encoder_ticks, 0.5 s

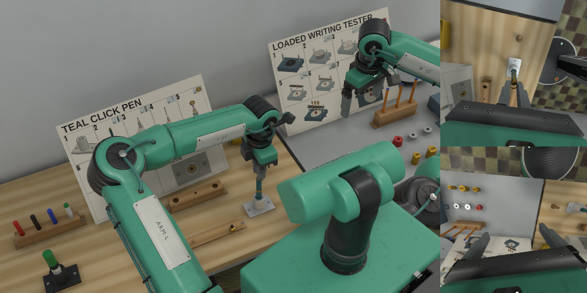R joints 116 87 -89 123 -74 112 -141, 389 -452 1070, 0 0 -100, 0 100 0, 110. L joints 113 -1 -102 97 -68 76 -11, 439 -142 979, -1 0 -100, -97 25 1, 15. Torso joints 560. Camera -212 424 2035, 55 -38 -74, -61 -79 -5
3365,3037,1039,3443,1211,3319,442,110,3336,2034,888,3155,1278,2908,1919,15,560

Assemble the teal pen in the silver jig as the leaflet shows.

3365,3037,1039,3443,1211,3319,442,110,3296,2104,905,3209,1252,2825,1913,0,560
